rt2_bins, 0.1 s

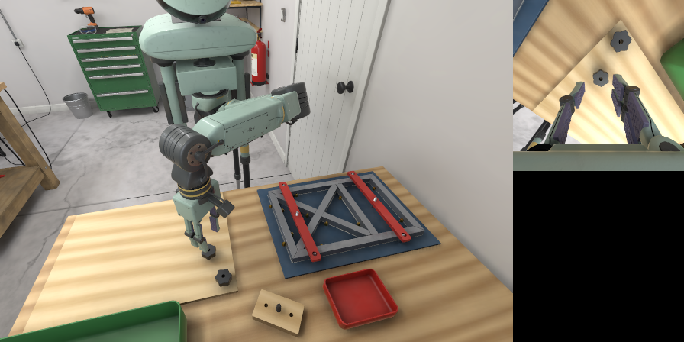R 709 -96 949, 0 1 -100, 68 -73 -1, 46. Base. Camera 1090 -77 1428, -75 21 -63, 28 96 -2

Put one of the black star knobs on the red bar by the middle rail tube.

0 128 127 127 128 128 128 157 128 128 128
